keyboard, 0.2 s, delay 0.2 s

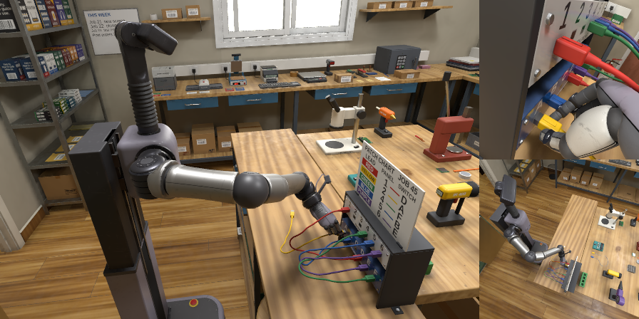R 292 660 717, 54 84 4, 16 -6 -99, 4, tips 12 29 103, 13 53 105, 5 38 53, -9 36 47. Base. Camera 737, -2 47 88, 100 4 0

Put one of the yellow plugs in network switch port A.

> a6 f1 s2 i1 e1 l1 z5 thumb 0 -3 0 middle 0 -1 2 ring 0 0 1
